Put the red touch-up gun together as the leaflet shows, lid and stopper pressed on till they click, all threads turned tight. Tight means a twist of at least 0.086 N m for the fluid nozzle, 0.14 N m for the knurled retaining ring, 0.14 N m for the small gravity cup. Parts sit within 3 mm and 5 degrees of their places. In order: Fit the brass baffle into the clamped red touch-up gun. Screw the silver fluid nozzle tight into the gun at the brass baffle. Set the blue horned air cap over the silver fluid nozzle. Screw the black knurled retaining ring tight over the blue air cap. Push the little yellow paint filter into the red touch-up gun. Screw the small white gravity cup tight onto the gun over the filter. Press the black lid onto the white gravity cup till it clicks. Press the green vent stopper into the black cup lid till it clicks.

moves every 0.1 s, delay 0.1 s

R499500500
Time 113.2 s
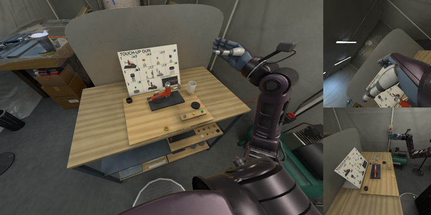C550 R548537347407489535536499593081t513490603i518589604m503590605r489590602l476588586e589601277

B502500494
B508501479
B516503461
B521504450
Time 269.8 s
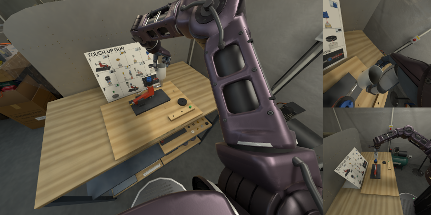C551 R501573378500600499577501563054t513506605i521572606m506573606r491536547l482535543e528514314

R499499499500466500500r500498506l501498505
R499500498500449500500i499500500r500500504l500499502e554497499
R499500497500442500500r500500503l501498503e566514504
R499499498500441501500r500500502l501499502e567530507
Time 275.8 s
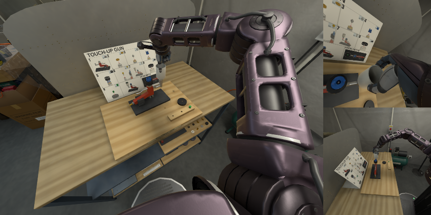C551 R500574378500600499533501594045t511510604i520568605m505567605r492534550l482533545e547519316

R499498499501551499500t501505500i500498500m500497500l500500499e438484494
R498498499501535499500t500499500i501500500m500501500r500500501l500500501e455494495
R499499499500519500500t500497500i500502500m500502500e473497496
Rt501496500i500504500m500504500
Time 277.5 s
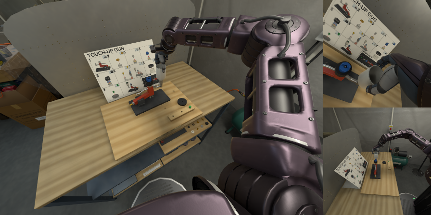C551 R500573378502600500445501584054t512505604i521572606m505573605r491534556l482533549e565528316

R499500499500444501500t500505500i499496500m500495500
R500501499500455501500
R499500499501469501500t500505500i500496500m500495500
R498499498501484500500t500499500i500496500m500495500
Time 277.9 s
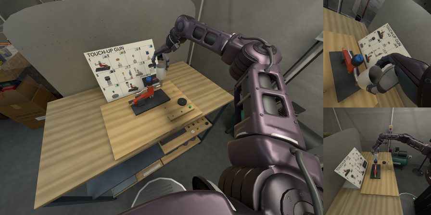C551 R500573378500600500404500527048t513508604i520569606m505568605r491534556l482533550e560539320

R499499498500496500500t499500500i500495500m500499500
R500499499500519499500i500495500
R501500499500541499500t500505500i500500499m500498499
R500499498501555499500t501510500i499498500m500495499r500500498l501500498
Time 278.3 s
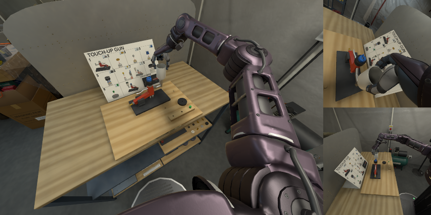C551 R500573378501600500408501539048t512506604i520566606m505568606r491534556l482533550e564537318

R500499498500557500500t501514499i499495499m500493498
R499499499500558501500i499493499m500492498r500500497
R499499499501560500500t501511499i499492499l501500498e480476500
R499499499501560499500r500500498e468475502
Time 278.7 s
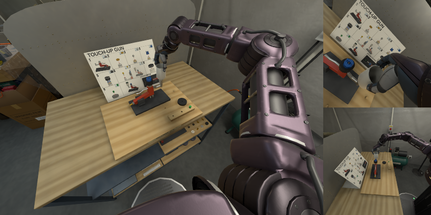C551 R500573378500600499463501593046t512509605i520567605m505568605r491534553l482533548e562528316

R499500498501561499500t502511499i499493500r500500498l501500498e453470501
R499500498500561499500r500500498l500500498e439466497
R500500498500560499500t502510499i499494499m500493499e430470493
R499499498501550499500t501504500i500497500m500497500l501500500e438482493
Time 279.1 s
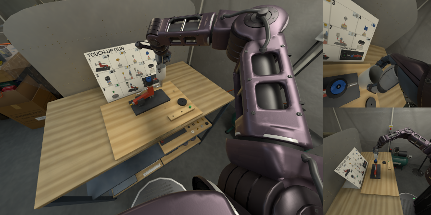C551 R500574378499600498543502590046t513509605i520567606m505568605r491534551l482533546e541516316

R499499498501535499500t499500500i500501500m500501500r500500501l500500501e454493494
R499499499500519499500t499497500i500502500m500502500
R499499499500508499500t500496500i500503500m500503500l500500501
hold
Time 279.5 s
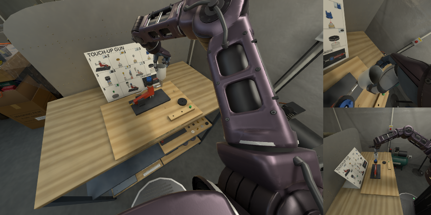C551 R501573378500600499577501564050t512507604i520569605m505570605r492533552l482533547e529515314

Rt500499500i500503500m500502500r500500501
R499499498500500500500r500500502l500500501
R499499498500493500500m500501500
R500499499500473500500r500500502l500500501e523487496
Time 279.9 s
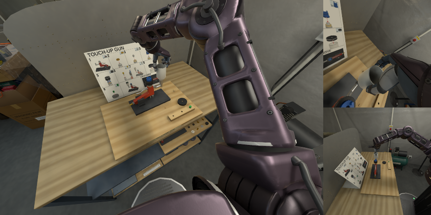C551 R501573378500600499575500566054t512505604i520572605m505572605r492533553l482533548e529514314

R500499498500454500500l500500501e547490497
R500499497500444501500l500500501e565509503
R499499498500441501500r500500501l500500501e569527506
R500499500500441501500l501500501e561533504
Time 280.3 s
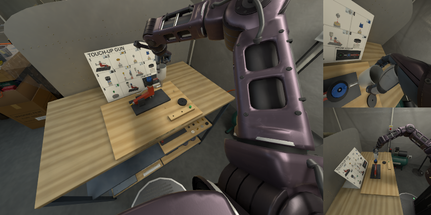C551 R500574378500600499514501599054t512505604i520572605m505572605r492533555l482533549e551516315

R500499500501442500500
R499499499501444500500
R499499499500446501500l500500501
R499499499500447501500e508525506
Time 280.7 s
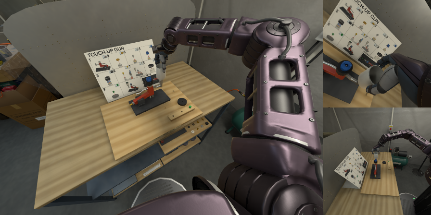C551 R500573378501600499441501581054t512505604i520572605m505572605r492533555l482533550e565528316

R500499500500448501500
R500499499501446500500
R499500499501444500500t501502500i500498500m500498500
R498500498500455501500t501505500i500495500m500495500
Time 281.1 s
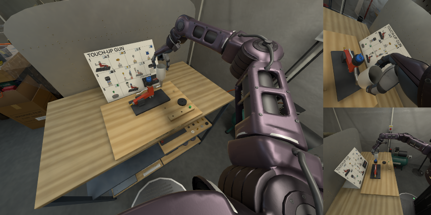C551 R501573378501600500402501520054t512506604i520572605m505572605r492533555l482533550e558537320

R498500498500472500500
R500499498501488500500t500501500i500495500m500495500
R500499498t499500500i500495500m500495500
R500499499500515499500t499502500i499499500m500499500e518494494
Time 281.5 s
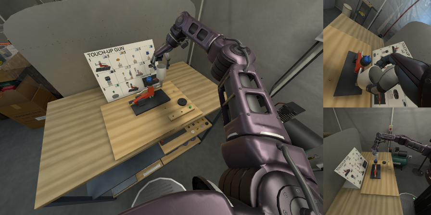C551 R500574378499600500400499494048t513507604i520567605m505567606r492533555l482533550e551539322

R500500499500537499500t500508500i499498500m500498499r500501499l500500499
R501500499500551499500t501514499i499497499m500496498r500500498l500500498
R500499498501554500500t502514499i499494499m500495499r500500497l501500498e530477485
R499499499501554500500m500493499l501500498
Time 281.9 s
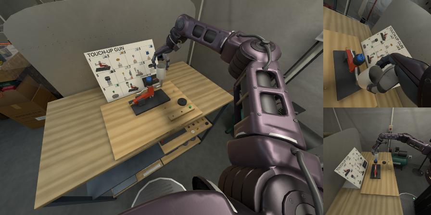C551 R500574378502600500414502551046t512509604i520568605m505568605r492534554l482533549e563533318

R498499498501554501500t502511499r500500498l501501498e501467489
R499499498501554501500r500500498
R499499498500556500500r500500498l500500498e479477498
R499499499500558500500
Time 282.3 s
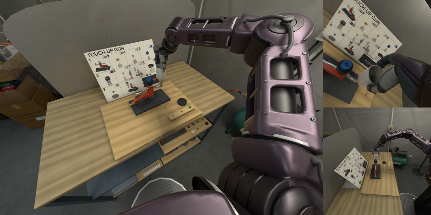C551 R501574378501600499472501596046t513509604i520568605m505568605r492534551l483533546e560521315

R499499499501559500500r500500498l500500498e458485504
R499499499501559499500e449487503
R499500498500559499500e439488500
R499500498500554499500t501508500i500496500m500496499l500500499e437490497
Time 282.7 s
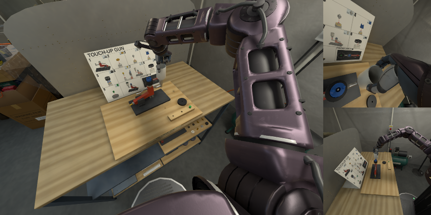C551 R501574378500600499550501586046t513509604i520567605m505567605r492533549l482533545e542516316

R499499498500537499500t500502500i500499500m500499500l500500501e452493495
R498499499500519499500t500499500i500502500m500502500r500500501l500500501
R499499499500507500500t501496500i500504500m500504500
Rt501497500
